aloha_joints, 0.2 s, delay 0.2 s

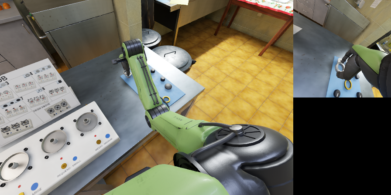R joints 37 1 95 -95 1, 635 -160 191, 0 0 -100, 100 -2 0, 18, tips 16 23 124, 17 69 126, 7 45 63, -10 43 55. Torso joints 807. Base. Head -26 54. Camera 116 -32 672, 52 -25 -81, -44 -90 0
[0.654, 0.011, 1.651, -1.659, 0.011, 0.19, 0.016, 0.023, 0.124, 0.017, 0.069, 0.126, 0.007, 0.045, 0.063, -0.010, 0.043, 0.055, 0.807, 0.000, 0.000, 0.000, -0.451, 0.951]

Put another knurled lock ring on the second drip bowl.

[0.656, 0.009, 1.653, -1.664, 0.012, 0.03, 0.020, 0.048, 0.116, 0.019, 0.044, 0.117, 0.007, 0.045, 0.063, -0.010, 0.043, 0.056, 0.807, -0.003, 0.000, 0.018, -0.450, 0.951]
